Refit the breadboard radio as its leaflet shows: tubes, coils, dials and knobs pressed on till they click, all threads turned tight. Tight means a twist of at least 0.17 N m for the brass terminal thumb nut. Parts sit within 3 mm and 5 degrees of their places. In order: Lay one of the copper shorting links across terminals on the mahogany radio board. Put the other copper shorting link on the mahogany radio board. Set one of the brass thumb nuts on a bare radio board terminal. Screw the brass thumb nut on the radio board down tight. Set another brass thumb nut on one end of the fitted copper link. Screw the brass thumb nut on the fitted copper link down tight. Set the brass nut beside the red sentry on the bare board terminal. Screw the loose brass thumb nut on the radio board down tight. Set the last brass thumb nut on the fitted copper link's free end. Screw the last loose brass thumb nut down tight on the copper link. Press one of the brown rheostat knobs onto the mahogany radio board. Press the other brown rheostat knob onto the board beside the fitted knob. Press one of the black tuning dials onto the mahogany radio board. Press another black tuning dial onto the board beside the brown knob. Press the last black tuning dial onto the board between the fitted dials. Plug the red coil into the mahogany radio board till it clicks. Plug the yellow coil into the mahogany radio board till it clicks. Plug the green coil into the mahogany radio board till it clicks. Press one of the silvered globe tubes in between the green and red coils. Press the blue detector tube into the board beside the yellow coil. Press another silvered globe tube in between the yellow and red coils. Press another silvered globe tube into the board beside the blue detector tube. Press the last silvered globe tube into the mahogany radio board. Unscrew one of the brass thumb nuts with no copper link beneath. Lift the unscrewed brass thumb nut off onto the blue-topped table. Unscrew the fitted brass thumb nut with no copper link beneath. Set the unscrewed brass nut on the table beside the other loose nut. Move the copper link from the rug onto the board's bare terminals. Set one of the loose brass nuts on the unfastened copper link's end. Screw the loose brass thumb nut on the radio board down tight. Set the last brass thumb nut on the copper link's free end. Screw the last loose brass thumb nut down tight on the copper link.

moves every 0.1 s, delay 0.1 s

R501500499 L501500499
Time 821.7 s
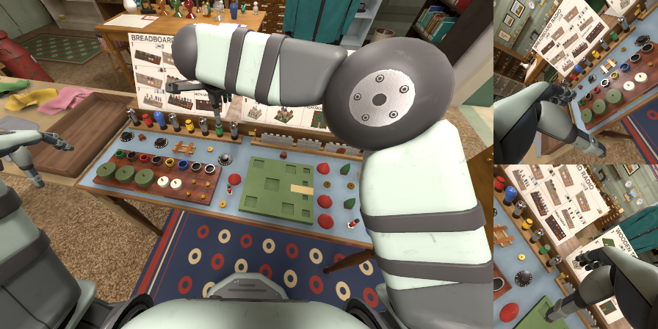C553 R482579360500600501501499600081t513490603i518589604m503590605r489590602e530523288 L394580311499600500500500400081t513510603i518411604m503411605r489410602e446506272

Lm500501500
Li498500500m500516499r500509501
Li497500500m500537488r500536496
Li496500500m501547468r502553473
Li497500500m502535463r502543457
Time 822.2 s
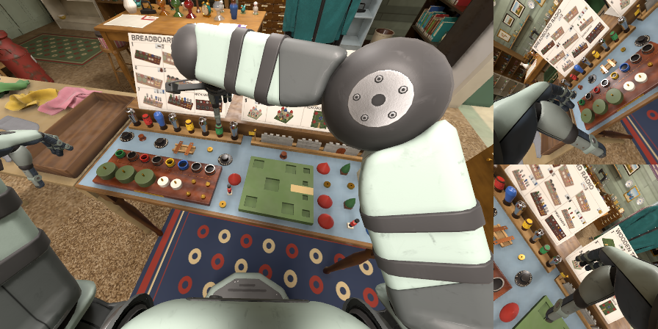C553 R482579360500600501501499600081t513490603i518589604m503590605r489590602e530523288 L394580311499600500499500400073t513510603i515411604m503439599r489435601e446506272

Lm501515474r502520463
Lm501504489
Lm500501495r500501494
Lm500500496r500500496
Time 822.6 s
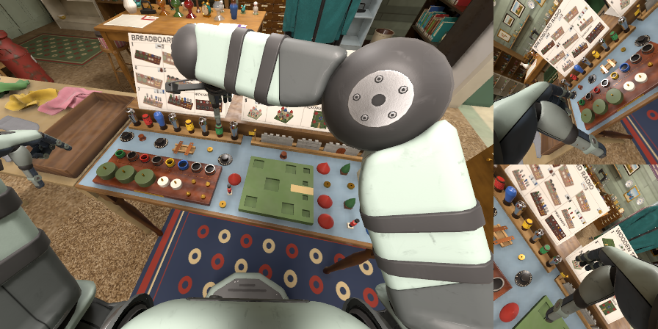C553 R482579360500600501501499600081t513490603i518589604m503590605r489590602e530523288 L394580311499600500499500400061t513511603i513411604m505464566r491467560e446506272

R508501502500499500500 L505501505r500499496
R519500507500498500500 L511502516500501500500
R532500511500497500500 L517506528500502500500
R542500514500495500500 L522512537500502500500
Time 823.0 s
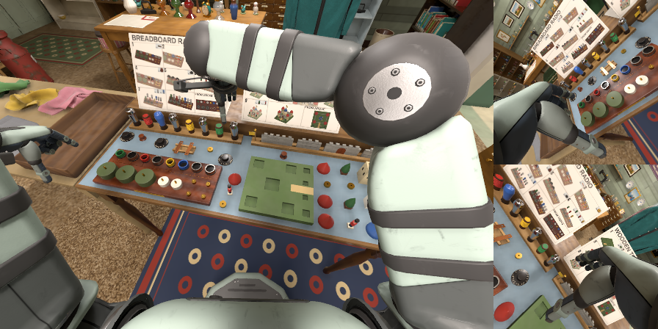C553 R487579362500600501499499600081t513490603i518589604m503590605r489590602e533523289 L397581316500600500499500400061t513511603i513411604m505463563r491466555e448506274

R548500513500494500500 L525519541500502500500
R553501510500494500500 L526524543501503500500
R556502506500494501500 L526527543501503500500
R556504503500494501500 L525528542501503500500e511522526
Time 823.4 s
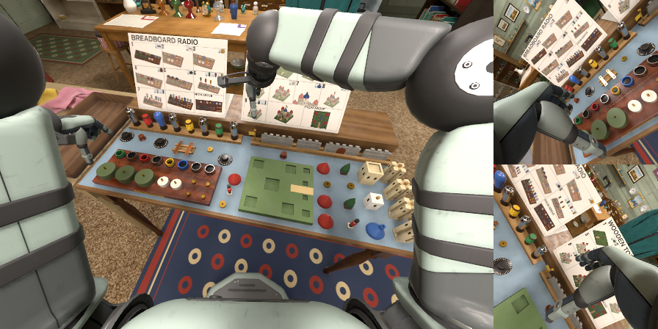C553 R508579367500600501491499600081t513490603i518589604m503590605r489590602e550520290 L406589334500600500495499400061t513511603i513411604m505463563r491466555e452512282

R556505499500494500500 L525530541501503500500
R555506495500495500500 L524532540500503500500
R555506492500494500500e549505487 L523534540500503500500
R554506489500494500500e548508484 L523534540501503500500
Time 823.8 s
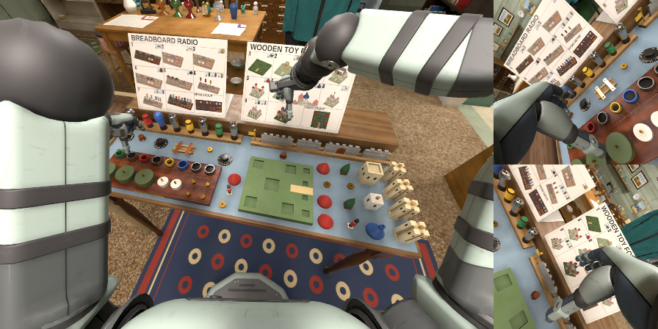C553 R531582367499600501482499598081t513490603i518589604m503590605r489590602e571520287 L416602352499600499490499400061t513511603i513411604m505463563r491466555e456522292

R554507485500494500500 L523534539501502500500
R552508482500494500500 L522534538501502500500
R551508479500494500500 L522536538501503500500
R549508477499494500500 L521536537501503500500
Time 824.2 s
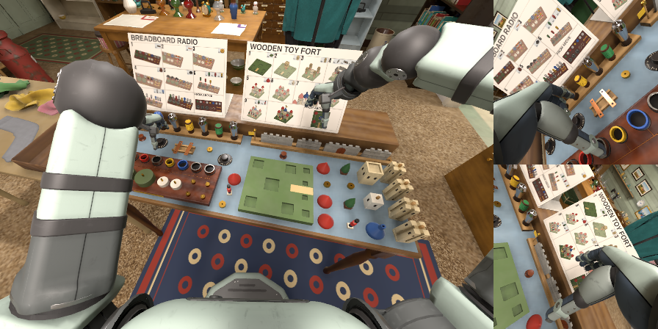C553 R553585361499600501473499596081t513490603i518589604m503590605r489590602e591523279 L425616370500600500486500401061t513511603i513411604m505463563r491466555e456533301

R548508473499494499500 L519536535500503500500
R547508470500494499500 L517534532
R544507468500495500500e534521466 L513529524501502501500
R543507465499495500500e533527466 L508525514
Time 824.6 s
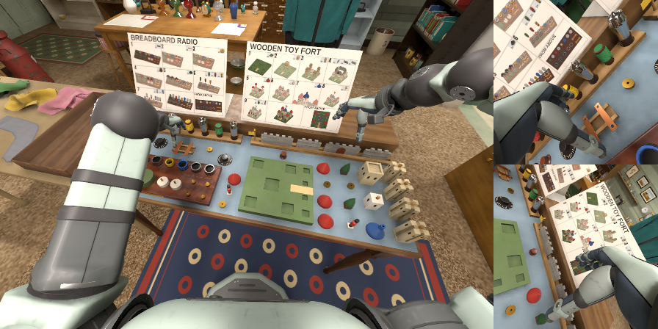C553 R573588349500600501465499594081t513490603i518589604m503590605r489590602e608529265 L433631384500600499483499402061t513511603i513411604m505463563r491466555e453547308

R540507462499494500500e532537467 L503517506
R536507459500493500500e530547469 L500508502
R531506459500494500500e524550475
R526504460499495500500e518548479
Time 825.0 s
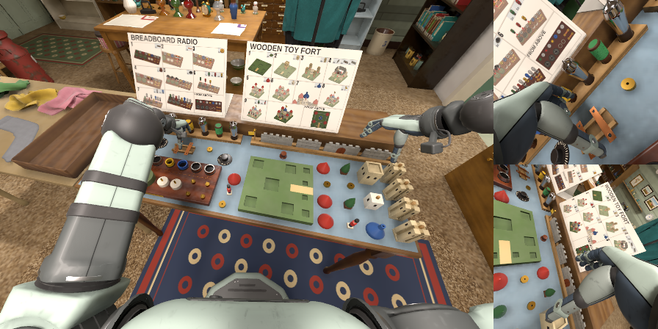C553 R589591334499600502457498590081t513490603i518589604m503590605r489590602e622545251 L435636388499600500482500402061t513511603i513411604m505463563r491466555e452555310

R520503465499496500500e510537485
R514503471499496500500e506529489 L499501499
R509501480
R504501490
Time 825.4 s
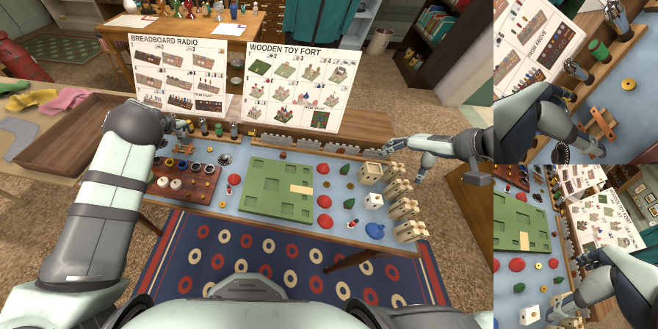C553 R597593321498600501451498587081t513490603i518589604m503590605r489590602e627563243 L435637388499600500482500402061t513511603i513411604m505463563r491466555e452555310

R500499498499500499500
hold
R499500499
hold
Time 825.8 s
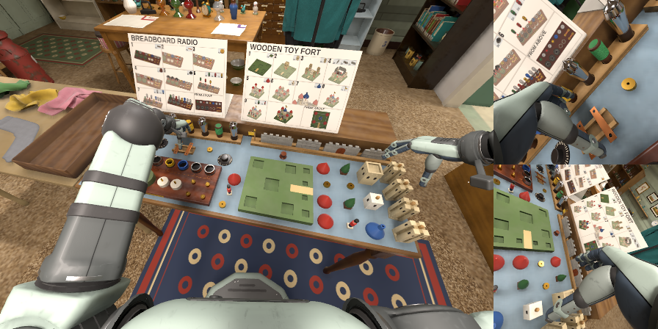C553 R598593319499600500451499587081t513490603i518589604m503590605r489590602e628565243 L435637388499600500482500402061t513511603i513411604m505463563r491466555e452555310

hold
L499501498
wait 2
L499502499
L499511500
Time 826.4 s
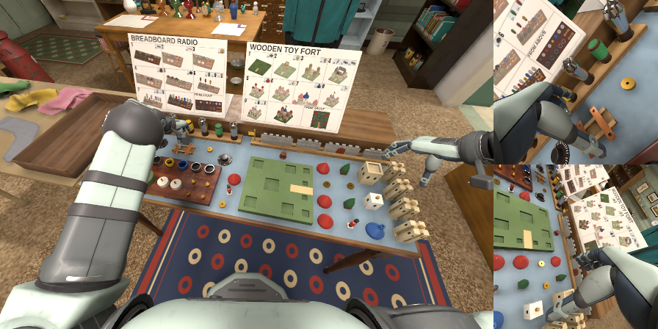C553 R598593319499600500451499587081t513490603i518589604m503590605r489590602e628565243 L435637387499600500482500402061t513511603i513411604m505463563r491466555e452555310

L498522501
L497528501500500499500
L497527500
L498522500
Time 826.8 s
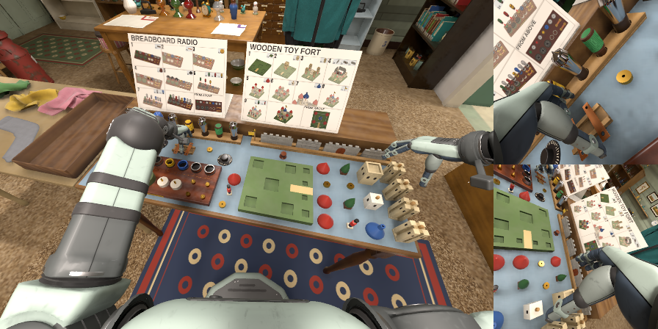C553 R598593319499600500451499587081t513490603i518589604m503590605r489590602e628565243 L434645388499600500482500402061t513511603i513411604m505463563r491466555e450560311

L499517499
L500513499
L500510499
L500506499
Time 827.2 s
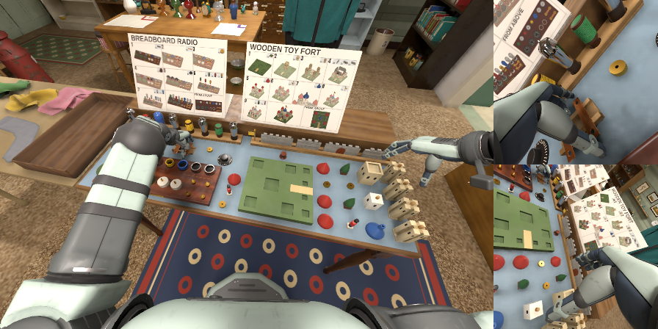C553 R598593319499600500451499587081t513490603i518589604m503590605r489590602e628565243 L434652388499600500482500402061t513511603i513411604m505463563r491466555e448566312

hold
hold
L499501500t500498500i500501500
L499501500500500501500t500495501i500505501
Lt500492501i500508501
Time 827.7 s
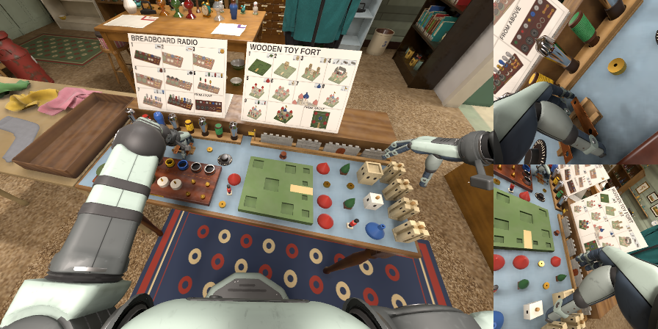C553 R598593319499600500451499587081t513490603i518589604m503590605r489590602e628565243 L434653388499600500481500402059t513509604i513412604m505463563r491466555e448567312

Lt500492501i500509501
Lt500494500
Lt500496501i500504501m500500499
Lt500494501i500506501m500500497r500500498
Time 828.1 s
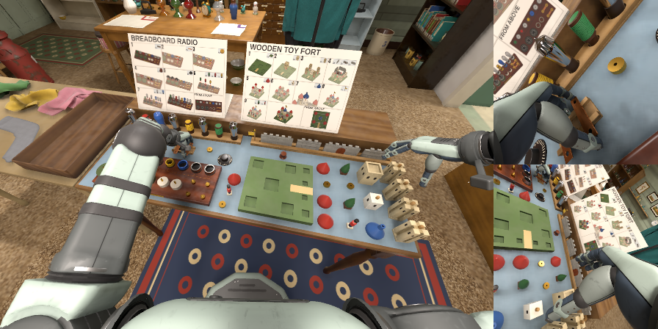C553 R598593319499600500451499587081t513490603i518589604m503590605r489590602e628565243 L434653388498600500482500402049t513503604i513420605m505463563r491466555e448567312

hold
Lt500492501i500507501m500500497r500500497
Lm500500497
hold
Lt500493501m500500497r500499498
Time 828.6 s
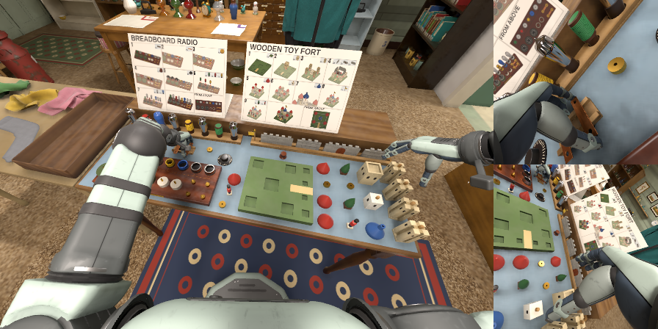C553 R598593319499600500451499587081t513490603i518589604m503590605r489590602e628565243 L434653388498600500482500402048t513502605i513420605m505463558r491466552e448567312

L499499499
L500491499500501500500
L501482497500505500500
L504477489500514500500
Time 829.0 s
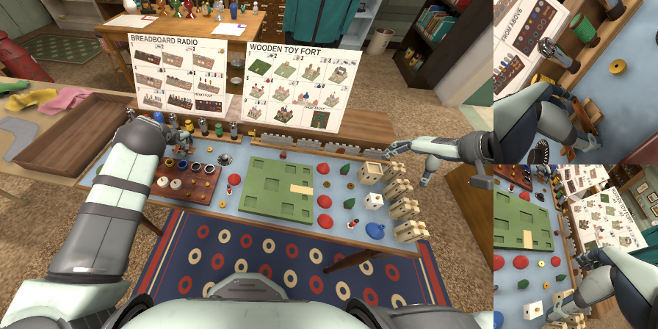C553 R598593319499600500451499587081t513490603i518589604m503590605r489590602e628565243 L434651388498600500480500402048t513502605i513420605m505463556r491465550e449566312

L507479480500522500500e499485498
L510482473500527499500e499489498
L513484469500530499500
L514486467500531499500
